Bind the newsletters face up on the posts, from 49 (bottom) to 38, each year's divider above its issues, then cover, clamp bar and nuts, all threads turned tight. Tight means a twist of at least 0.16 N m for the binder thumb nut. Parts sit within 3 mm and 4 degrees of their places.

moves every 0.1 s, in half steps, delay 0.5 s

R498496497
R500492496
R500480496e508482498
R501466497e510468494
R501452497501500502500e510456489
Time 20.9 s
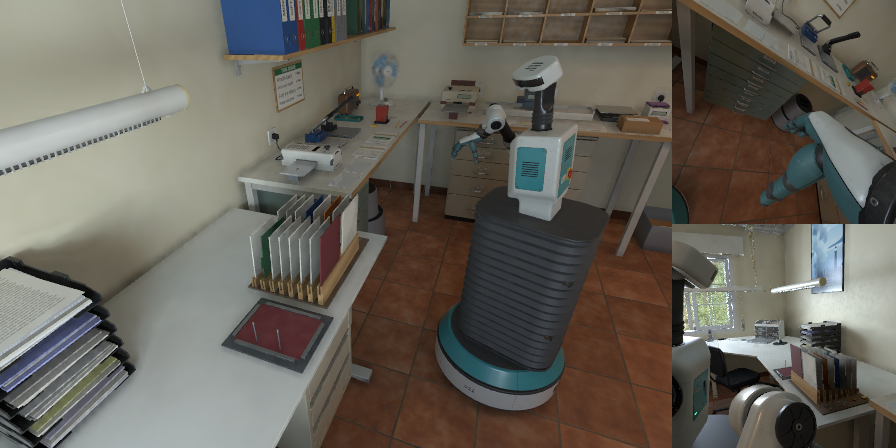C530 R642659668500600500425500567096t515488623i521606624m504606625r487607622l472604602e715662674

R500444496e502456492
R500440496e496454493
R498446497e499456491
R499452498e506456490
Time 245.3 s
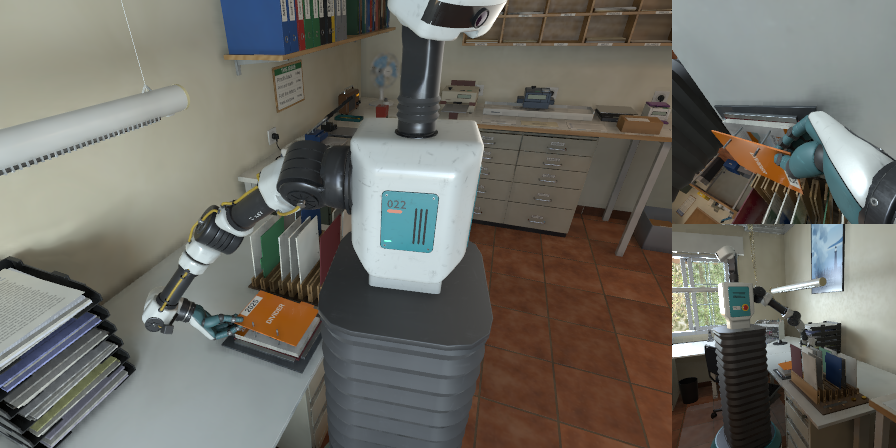C530 R420694446596501527502599489000t516541624i522553626m503551625r488549622l474553607e425610436

R496502498497500511500
R496502498498500508500
R496502498
hold
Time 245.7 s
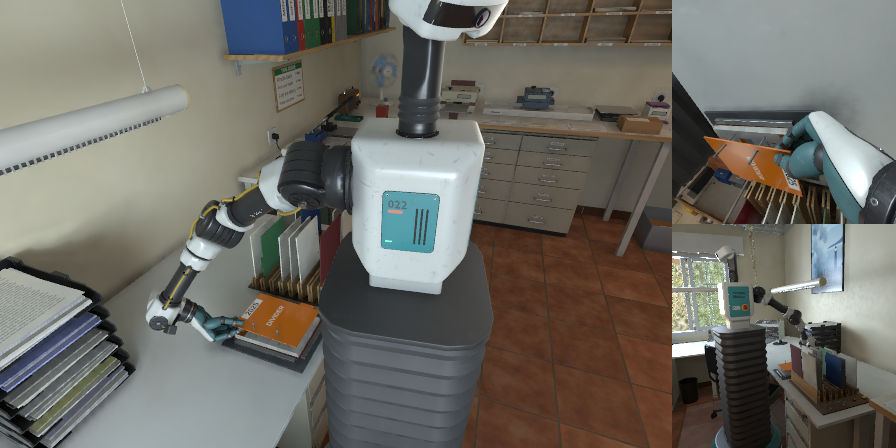C530 R420697446595510528493599488000t516540624i522553625m503551625r488550622l474553607e425607439

hold
R495502499t500517493i499489496m501496498r500497499
R493502500t501500500i500499500m500499500r500499500
R488502503501500502500t500498500i500502500m500502500r500502500l500502500
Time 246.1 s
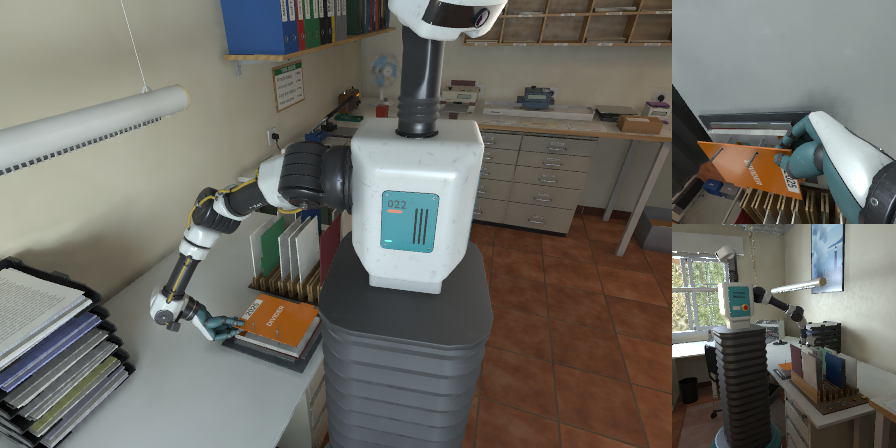C530 R420697446594517528486598486000t516540624i522553625m503551625r488550622l475552607e423601443

R480502505499500503500t500497500i500505500m500504500r500504500l500505500
R470500508499500505500t499495499i500509500m500509500r500511499l499507501
R464498510499500505500t499494500i499507500m501510500r500511500l499508501
R461490509496496505500t499497500m501508499r500507499l499506501
R463484501492492502500m501502500l499504501
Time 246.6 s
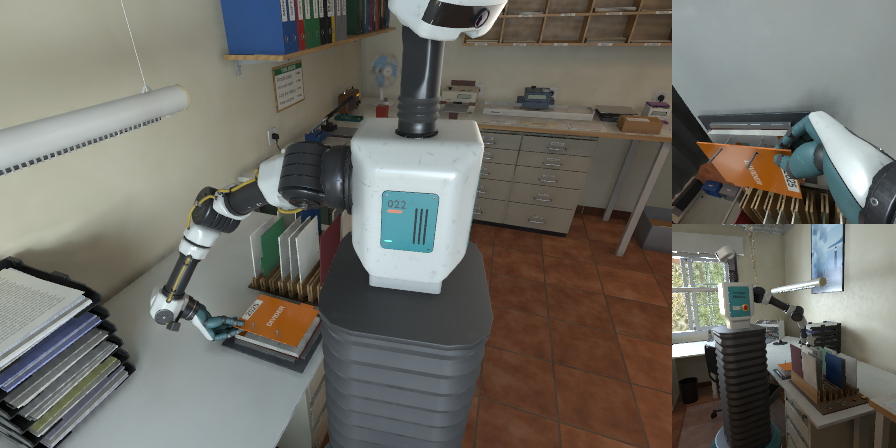C530 R420698446594518528486598486000t516539624i522553626m503551625r487551623l475552607e423600443

R475480485487482498500
R491480466483470491500m500498500
R513482444477458485500
R527482428471450482500m500499500
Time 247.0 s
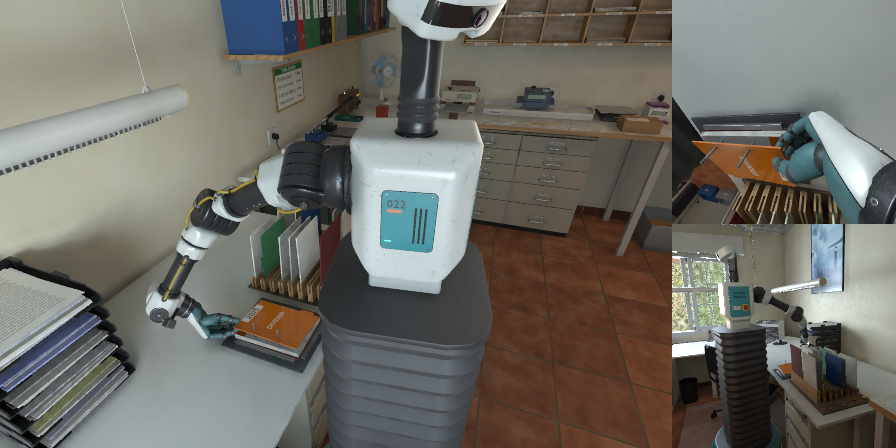C530 R415698448594521528483597486012t516533624i522561626m503560625r488560622l474559608e422601442

R538482422468444477500r500499500
R543480423467442475500
R546478429468442477500
R549474434466444478500
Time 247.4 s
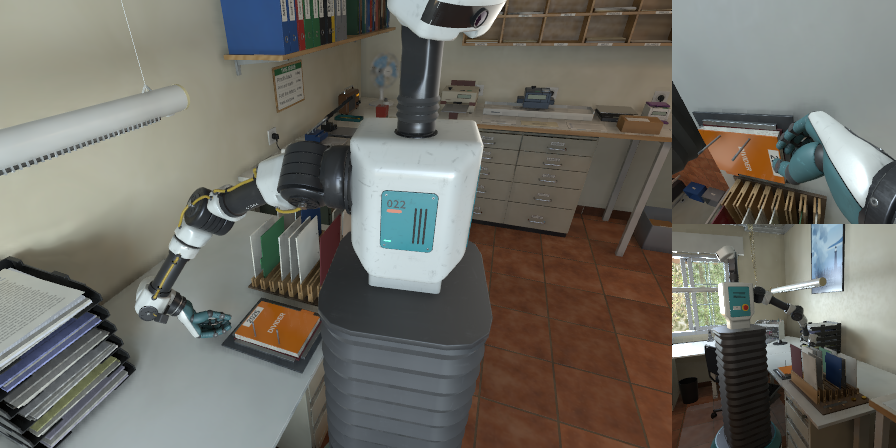C530 R410694446590522537486596476014t515533624i521562626m504562625r488562621l473563609e419599440

R551470437467442475500
R552468439467442475500
R553466443468444477500
R554464450468444477500
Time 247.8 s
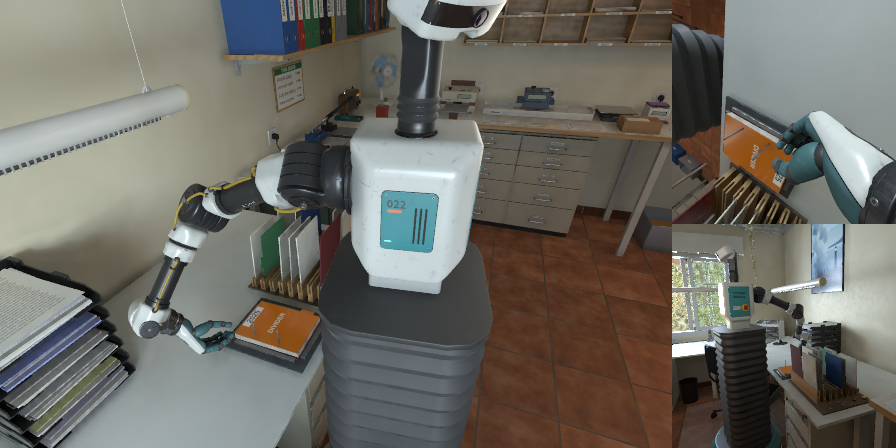C530 R417690433574522563512589456014t515533624i521562626m504561625r488562621l473563609e417596438

R556462453468444477500
R555460456468444477500
R552458455467446475500
R547460449464448475500
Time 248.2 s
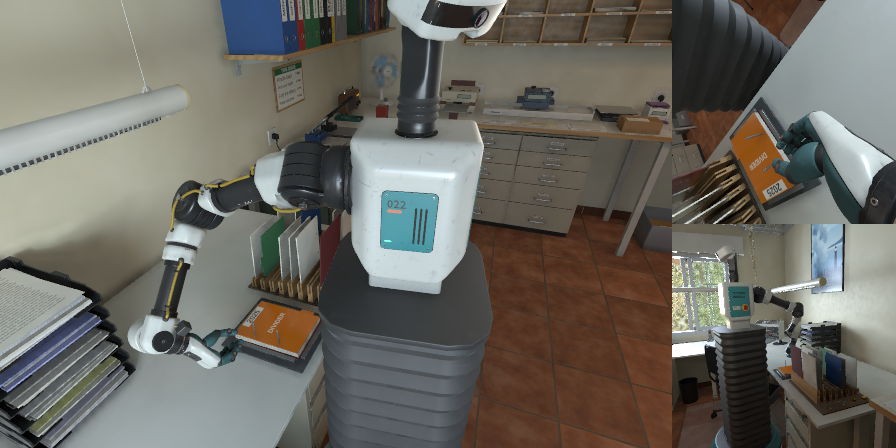C530 R426685421549529582544574448014t515533624i521562626m504561625r488561621l473563609e415593437

R533466434459452473500
R519472419454460474500
R504478400450466474500
R494480383446470471500
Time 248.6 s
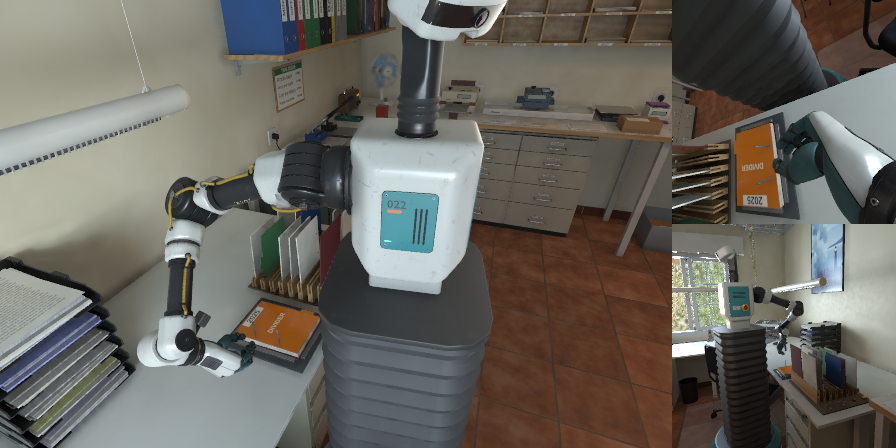C530 R436677412520543588572554457014t515533624i521562626m504561625r488561621l473563609e413590435

R488476377444472472500
R486470374441472475500
R488462377440470477500
R489456379441470479500
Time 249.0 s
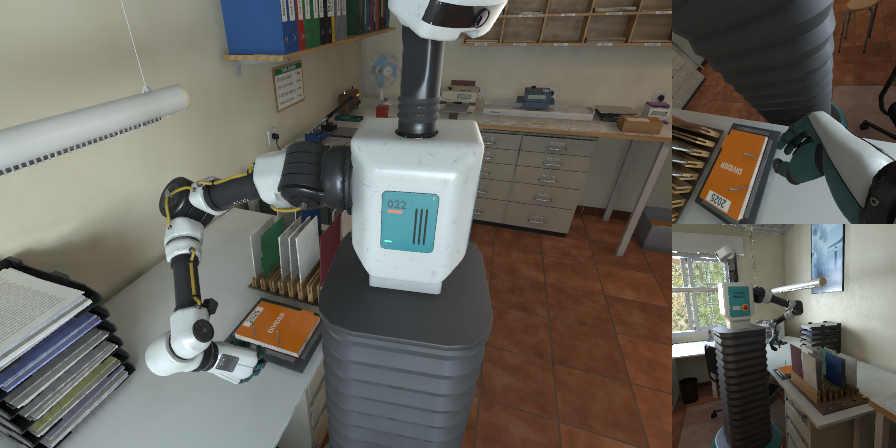C530 R442671400501565576591531473014t515533624i521562626m504561625r488561621l473563609e411590432

R492448380439468480500
R492444384440468482500
R494436387440468484500
R494428392438468485500
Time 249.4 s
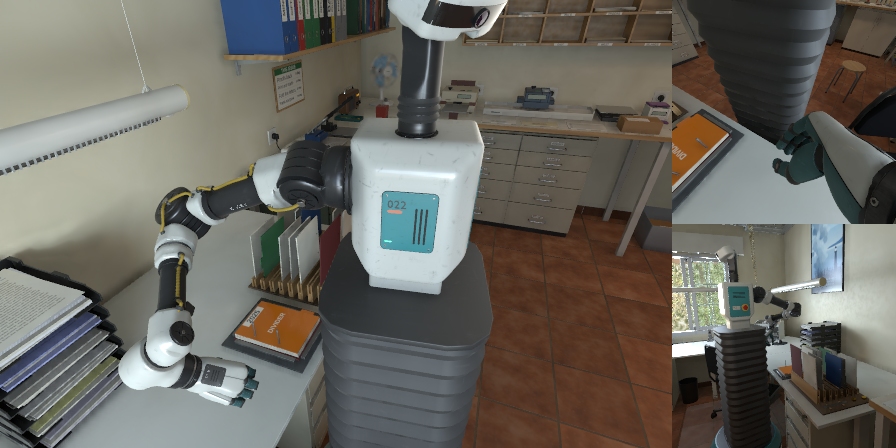C530 R441666376502588547599506486014t515533624i521562626m504561625r488561621l473563609e411594426

R497420397439468487500
R498418402440468489500
R499420412444472491500
R500428428452476493500
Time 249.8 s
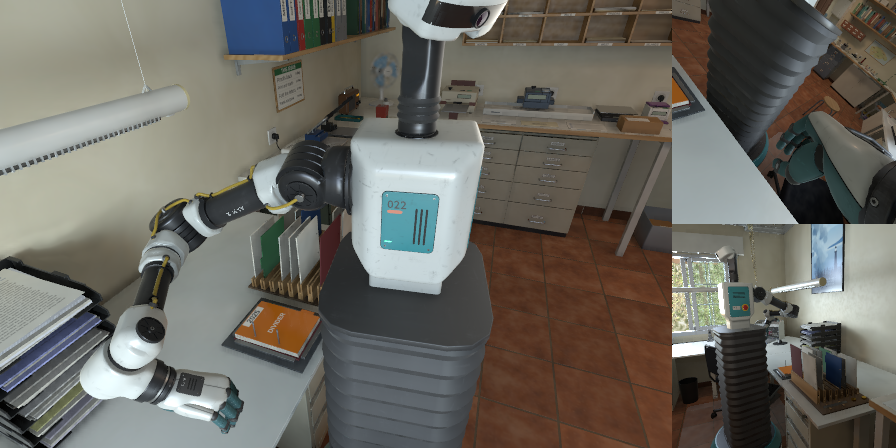C530 R440657352508599509599491508014t515533624i521562626m504561625r488561621l473563609e410597418

R500446449465482495500
R499464466477488497500
R499482482487494498500
hold
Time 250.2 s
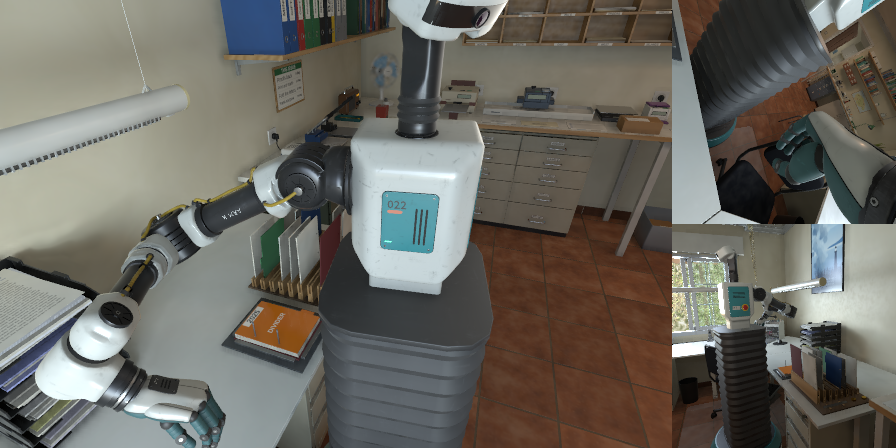C530 R440641330519594472594491534014t515533624i521562626m504561625r488561621l473563609e409599410

hold
hold
hold
hold
